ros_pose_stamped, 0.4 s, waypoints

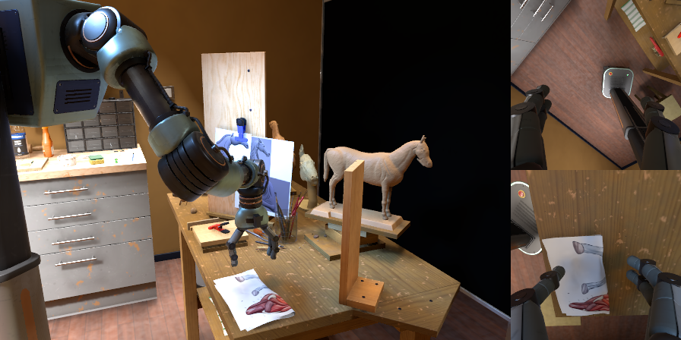R 309 -422 860, 3 -2 -100, 75 -66 3, 90, tips 0 -54 145, 12 53 147, -12 53 147. L 314 326 1298, 0 0 -100, 0 -100 0, 126, tips 0 75 145, 12 -74 147, -12 -74 147. Camera -561 -846 1353, 87 42 -25, 43 -90 -1
right_pose: {position: {x: 0.3092, y: -0.4215, z: 0.8599}, orientation: {x: 0.912, y: 0.410, z: 0.008, w: 0.013}}
right_gripper: {position: 0.0899}
right_thumb: {thumb_x: 0.0000, thumb_y: -0.0542, thumb_z: 0.1453}
right_index: {index_x: 0.0115, index_y: 0.0526, index_z: 0.1467}
right_middle: {middle_x: -0.0115, middle_y: 0.0530, middle_z: 0.1470}
left_pose: {position: {x: 0.3138, y: 0.3260, z: 1.2978}, orientation: {x: -1.000, y: 0.000, z: 0.001, w: 0.000}}
left_gripper: {position: 0.1261}
left_thumb: {thumb_x: 0.0000, thumb_y: 0.0752, thumb_z: 0.1454}
left_index: {index_x: 0.0115, index_y: -0.0741, index_z: 0.1465}
left_middle: {middle_x: -0.0115, middle_y: -0.0741, middle_z: 0.1465}

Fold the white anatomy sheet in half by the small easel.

right_pose: {position: {x: 0.3110, y: -0.4160, z: 0.9017}, orientation: {x: 0.912, y: 0.410, z: 0.007, w: 0.013}}
right_gripper: {position: 0.1017}
right_thumb: {thumb_x: 0.0000, thumb_y: -0.0612, thumb_z: 0.1454}
right_index: {index_x: 0.0115, index_y: 0.0596, index_z: 0.1468}
right_middle: {middle_x: -0.0115, middle_y: 0.0596, middle_z: 0.1470}
left_pose: {position: {x: 0.3137, y: 0.3261, z: 1.2977}, orientation: {x: -1.000, y: 0.000, z: 0.001, w: 0.000}}
